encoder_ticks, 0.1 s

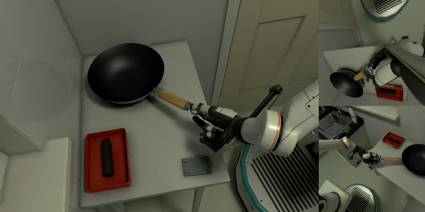R joints -3 11 125 138 -53 114, 553 -184 932, 47 -84 -25, -24 15 -96, 30, tips 21 41 176, 34 90 178, 9 94 178, -14 58 86, -31 57 77. Torso joints 465. Base. Camera 753 179 1611, -12 -53 -84, -94 33 -8
2014,2176,3466,3617,1443,3349,30,21,41,176,34,90,178,9,94,178,-14,58,86,-31,57,77,465,0,0,2048

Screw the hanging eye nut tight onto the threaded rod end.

1961,2273,3382,3719,1202,3231,35,21,38,176,34,94,178,9,96,178,-14,58,89,-31,57,80,465,0,0,2048
